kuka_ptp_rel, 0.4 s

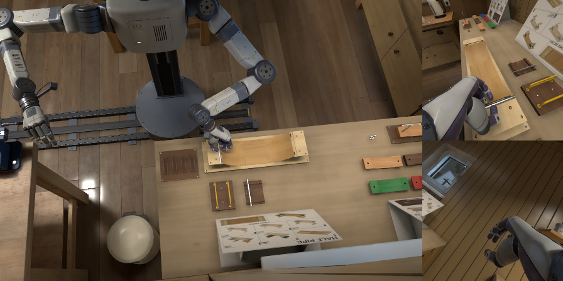R joints 123 102 -125 119 137 -3 -54, 538 -381 332, 73 29 -62, 57 22 79, 22, tips 15 28 124, 24 65 125, 6 65 125, -10 40 66, -22 39 59. L joints 54 40 -70 109 28 -108 157, 557 232 79, 45 -14 -88, 0 -99 16, 6, tips 18 -32 106, 18 -62 108, 7 -44 74, -10 -40 66, -22 -40 58. Torso joints 704. Base. Camera 1039 123 1528, -35 5 -94, 11 99 1

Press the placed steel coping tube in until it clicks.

R: PTP_REL {A1 0.10, A2 0.01, A3 -0.09, A4 -0.03, A5 0.02, A6 -0.03, A7 -0.03}
R: GRIP(22.1)
L: PTP_REL {A1 0.41, A2 -0.54, A3 -0.58, A4 -0.21, A5 -0.69, A6 -1.06, A7 -0.19}
L: GRIP(5.7)
L: SET_little({little_x 0.7, little_y 0.4, little_z 1.4})
